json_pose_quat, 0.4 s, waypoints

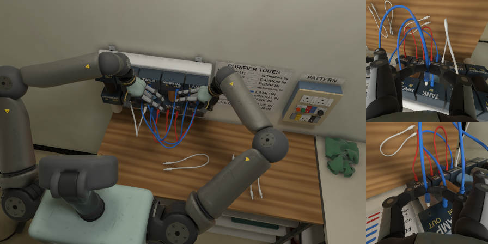R 604 -220 370, 8 44 -89, 5 89 44, 1, tips 0 -11 130, 23 93 136, 0 8 132, -23 92 138. L 536 -9 433, 9 -24 -97, 8 97 -23, 1, tips 0 12 129, 23 -88 141, 0 -7 131, -23 -77 146. Base. Camera -131 -267 1329, 56 8 -83, 16 -99 2
{"right": {"position": [0.604, -0.220, 0.370], "rotation": [0.035, 0.036, 0.973, 0.227], "gripper": 0.001, "thumb": [0.000, -0.011, 0.130], "index": [0.023, 0.093, 0.136], "middle": [0.000, 0.008, 0.132], "ring": [-0.023, 0.092, 0.138]}, "left": {"position": [0.536, -0.009, 0.433], "rotation": [0.048, 0.035, 0.991, -0.118], "gripper": 0.001, "thumb": [0.000, 0.012, 0.129], "index": [0.023, -0.088, 0.141], "middle": [0.000, -0.007, 0.131], "ring": [-0.023, -0.077, 0.146]}, "base": [0.000, 0.000, 0.000]}

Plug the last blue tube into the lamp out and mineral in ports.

{"right": {"position": [0.617, -0.222, 0.378], "gripper": 0.000, "thumb": [0.000, -0.007, 0.127], "middle": [0.000, 0.000, 0.128], "ring": [-0.023, 0.097, 0.133]}, "left": {"gripper": 0.000, "thumb": [0.000, 0.002, 0.123], "index": [0.023, -0.088, 0.140], "middle": [0.000, 0.009, 0.121], "ring": [-0.023, -0.076, 0.146]}}
